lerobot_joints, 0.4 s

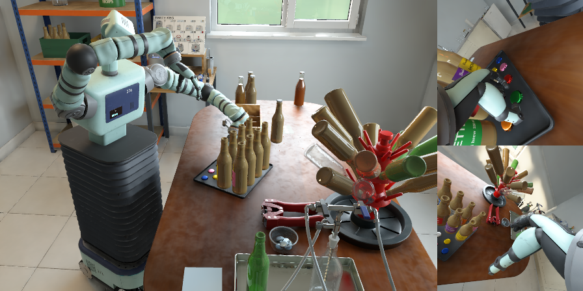R joints 141 47 -88 100 -114 99 -127, 468 6 424, 0 0 -100, 100 0 0, 81, tips 13 -10 103, 18 89 104, 3 90 105. L joints 33 61 -30 95 121 -81 -42, 461 276 16, -1 -1 -100, -8 100 0, 23, tips 14 -15 90, 14 -64 91, 5 -37 63. Torso joints 194. Base. Camera 1241 -951 899, -49 72 -49, 83 56 0
{"right_j1.pos": 141.4, "right_j2.pos": 47.2, "right_j3.pos": -87.7, "right_j4.pos": 100.2, "right_j5.pos": -113.7, "right_j6.pos": 99.0, "right_j7.pos": -127.2, "right_grip.pos": 100, "right_thumb_x.pos": 12.6, "right_thumb_y.pos": -10.3, "right_thumb_z.pos": 103.3, "right_index_x.pos": 17.8, "right_index_y.pos": 89.0, "right_index_z.pos": 104.3, "right_middle_x.pos": 3.4, "right_middle_y.pos": 89.6, "right_middle_z.pos": 105.3, "left_j1.pos": 33.5, "left_j2.pos": 61.4, "left_j3.pos": -29.6, "left_j4.pos": 94.7, "left_j5.pos": 120.7, "left_j6.pos": -81.4, "left_j7.pos": -42.0, "left_grip.pos": 28, "left_thumb_x.pos": 13.8, "left_thumb_y.pos": -14.8, "left_thumb_z.pos": 90.3, "left_index_x.pos": 13.8, "left_index_y.pos": -63.7, "left_index_z.pos": 91.5, "left_middle_x.pos": 5.2, "left_middle_y.pos": -36.6, "left_middle_z.pos": 62.6, "t1.pos": 194.4, "forward.pos": 0.0, "left.pos": 0.0, "turn_left.pos": 0.0}

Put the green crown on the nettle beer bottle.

{"right_j1.pos": 141.5, "right_j2.pos": 47.2, "right_j3.pos": -87.7, "right_j4.pos": 100.2, "right_j5.pos": -113.7, "right_j6.pos": 99.0, "right_j7.pos": -127.2, "right_grip.pos": 100, "right_thumb_x.pos": 12.6, "right_thumb_y.pos": -10.3, "right_thumb_z.pos": 103.3, "right_index_x.pos": 17.8, "right_index_y.pos": 89.0, "right_index_z.pos": 104.3, "right_middle_x.pos": 3.4, "right_middle_y.pos": 89.6, "right_middle_z.pos": 105.3, "left_j1.pos": 32.7, "left_j2.pos": 60.2, "left_j3.pos": -29.9, "left_j4.pos": 93.6, "left_j5.pos": 119.3, "left_j6.pos": -80.5, "left_j7.pos": -43.3, "left_grip.pos": 28, "left_thumb_x.pos": 13.9, "left_thumb_y.pos": -14.7, "left_thumb_z.pos": 90.3, "left_index_x.pos": 13.8, "left_index_y.pos": -63.9, "left_index_z.pos": 91.5, "left_middle_x.pos": 5.2, "left_middle_y.pos": -36.7, "left_middle_z.pos": 62.6, "t1.pos": 194.4, "forward.pos": 0.0, "left.pos": 0.0, "turn_left.pos": 0.0}
